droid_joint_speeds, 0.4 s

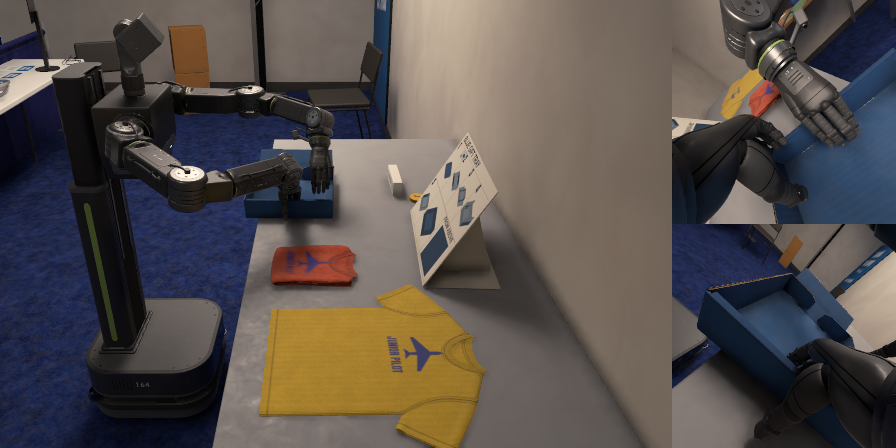R joints 78 51 -84 93 112 -64 -55, 507 -159 26, 0 0 -100, -1 100 0, 78, tips 13 -6 105, 17 85 106, 3 84 105, -11 85 103, -23 84 88. L joints 91 -2 -93 42 121 -65 -52, 597 -104 86, -1 2 -100, -1 100 2, 56, tips 12 -5 105, 18 -74 105, 4 -74 105, -10 -74 102, -23 -76 91. Torso joints 605. Base. Camera 628 -1746 808, 2 89 -46, 100 -2 1

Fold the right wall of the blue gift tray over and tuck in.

[0.10, 0.02, 0.07, 0.04, 0.03, -0.11, 0.10, 0.04, 0.000, 0.000, 0.000, 0.000, 0.000, 0.000, 0.000, 0.000, 0.000, 0.000, 0.000, 0.000, 0.000, 0.000, 0.000, 0.05, 0.45, 0.07, 0.56, -0.03, 0.04, 0.11, 0.30, 0.000, 0.000, 0.000, 0.000, 0.000, 0.000, 0.000, 0.000, 0.000, 0.000, 0.000, 0.000, 0.000, 0.000, 0.000, 0.001, 0.000, 0.000, 0.000]
